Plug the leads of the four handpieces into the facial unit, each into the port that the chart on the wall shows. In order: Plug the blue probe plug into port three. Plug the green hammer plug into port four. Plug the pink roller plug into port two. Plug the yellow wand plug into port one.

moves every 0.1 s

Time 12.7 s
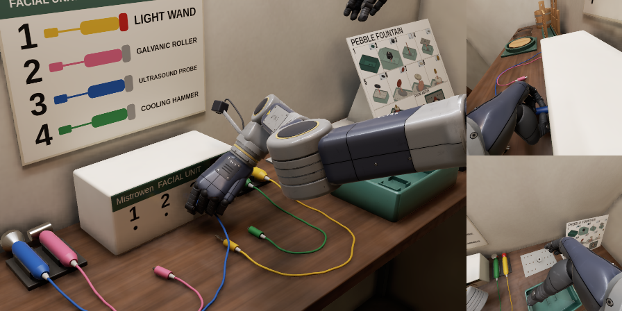C524 R562545520460591489499512599096t515488623i521606624m504606625r487607622l472604602e646533526 L483634479463590522555502584001t513465605i518443608m506455562r490457556l478458551e526575416

L496498507499495502500
L497497505506498495500t507481488i505523484
L498498502505505496500
L499499500502512500500
L500499498501515502500e490498479
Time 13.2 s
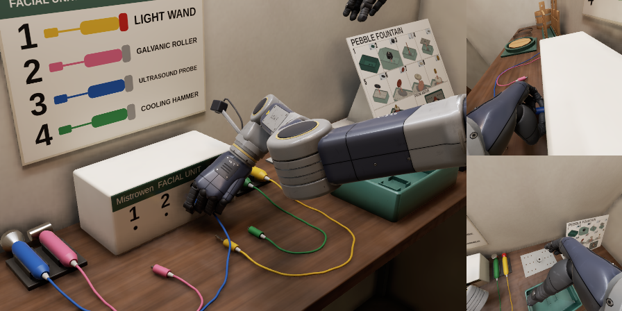C524 R562545520460591489499512599096t515488623i521606624m504606625r487607622l472604602e646533526 L482634479465590525558500582001t513465605i519443608m506455562r490457556l478458551e525576413

L501499497501514501500
L501499498500509500500
L501499499500503500500
hold
hold
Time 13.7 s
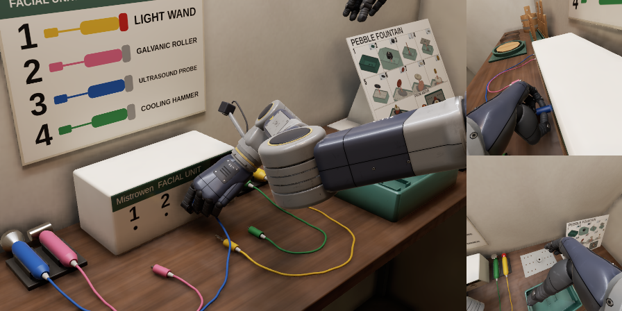C524 R562546520460591489499512599096t515488623i521606624m504606625r487607622l472604602e646533526 L483634479467589530568500573001t516465606i519443608m506455562r490457556l478458551e522575407

L502499499t504484490i504520487m500500499r500499499l500499499
L502499498t503488493i503517491m500499498r500499498
Lt503491495i503514493
Lm500499500r499500500
Lt502490494i503515491m500501501l500501501
